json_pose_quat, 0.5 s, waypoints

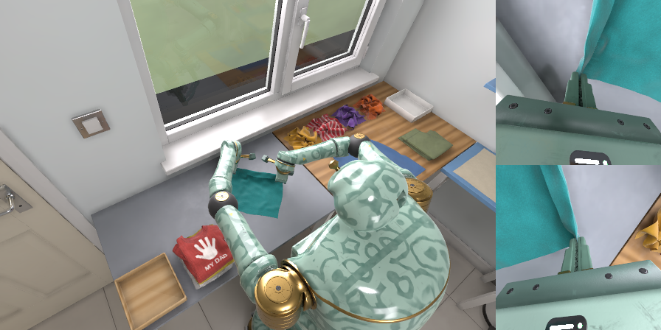R 509 -162 64, 24 -24 -94, 65 -67 34, 2. L 664 -7 62, 24 -23 -94, -67 67 -33, 2. Base. Camera 32 397 1049, 49 -37 -79, -56 -83 5
{"right": {"position": [0.509, -0.162, 0.064], "rotation": [0.161, 0.912, 0.371, 0.068], "gripper": 0.002}, "left": {"position": [0.664, -0.007, 0.062], "rotation": [0.067, -0.376, 0.911, -0.154], "gripper": 0.002}, "base": [0.000, 0.000, 0.000]}

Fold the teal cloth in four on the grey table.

{"right": {"position": [0.504, -0.156, 0.071], "rotation": [0.147, 0.914, 0.372, 0.059], "gripper": 0.000}, "left": {"position": [0.658, 0.000, 0.069], "rotation": [0.064, -0.373, 0.914, -0.145], "gripper": 0.004}}
